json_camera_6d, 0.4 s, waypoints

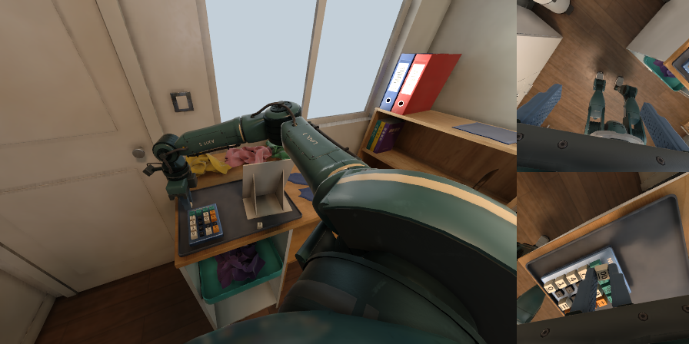R -234 105 575, 0 80 60, -15 -59 79, 18. L -375 122 115, 0 81 59, 67 -44 60, 110. Base. Head -48 36. Camera 502, 0 -81 -59
{"right": {"position": [-0.234, 0.105, 0.575], "rotation": [-0.988, 0.091, -0.125, -0.154, -0.592, 0.791], "gripper": 0.018}, "left": {"position": [-0.375, 0.122, 0.115], "rotation": [-0.743, -0.394, 0.541, 0.669, -0.438, 0.600], "gripper": 0.110}, "base": [0.000, 0.000, 0.000], "head": [-0.837, 0.630]}

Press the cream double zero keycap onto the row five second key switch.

{"right": {"position": [-0.182, 0.156, 0.519], "rotation": [-0.943, 0.197, -0.268, -0.333, -0.557, 0.761], "gripper": 0.015}, "left": {"position": [-0.374, 0.122, 0.115], "rotation": [-0.743, -0.395, 0.541, 0.669, -0.438, 0.600], "gripper": 0.110}, "base": [0.000, 0.000, 0.000], "head": [-0.836, 0.630]}
